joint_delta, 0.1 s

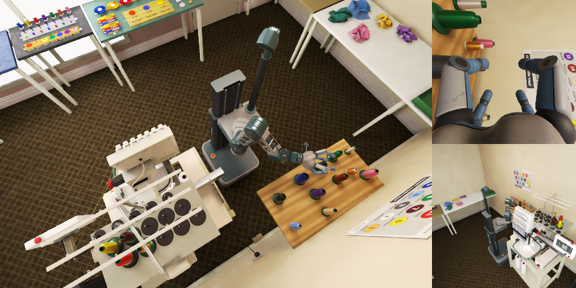R joints 40 -66 4 135 -32 -42 21, 575 240 183, 65 75 -4, 55 -44 71, 86, tips 0 -52 157, 52 0 157, 0 52 157, -52 0 157. Torso joints 591. Base. Camera 548 -507 1338, -32 19 -93, 50 87 1

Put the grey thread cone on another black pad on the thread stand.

R516457541477490479485501t500500500i500500500m500500500r499500500 B500500500
